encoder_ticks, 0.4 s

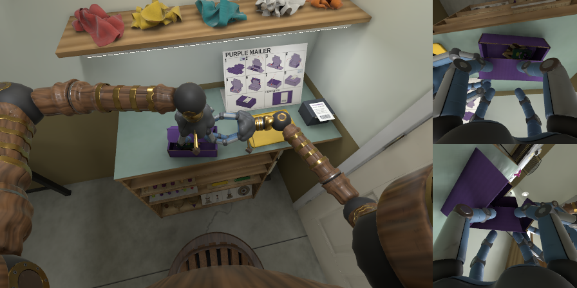R joints 77 35 -96 102 110 -61 -75, 602 -59 982, 12 98 -19, 5 18 98, 61, tips 0 -40 178, 42 -1 179, 0 41 179, -41 0 179. L joints 30 80 -98 128 56 -93 51, 567 6 1038, 37 -1 -93, -62 74 -26, 78, tips 0 49 179, 48 0 178, 0 -48 179, -49 0 179. Torso joints 414. Base. Head -7 57. Camera 105 -10 1645, 53 -7 -84, -13 -99 0
2925,2451,960,3205,3294,1355,1195,61,0,-40,178,42,-1,179,0,41,179,-41,0,179,2389,2960,937,3506,2681,994,2625,78,0,49,179,48,0,178,0,-48,179,-49,0,179,414,0,0,2048,1965,2699

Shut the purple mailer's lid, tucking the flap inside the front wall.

3007,2442,945,3219,3295,1340,1167,40,0,-34,177,31,0,175,0,32,176,-32,0,176,2388,2961,937,3507,2681,992,2626,78,0,49,179,50,1,179,0,-48,179,-49,0,179,414,0,0,2048,1965,2699
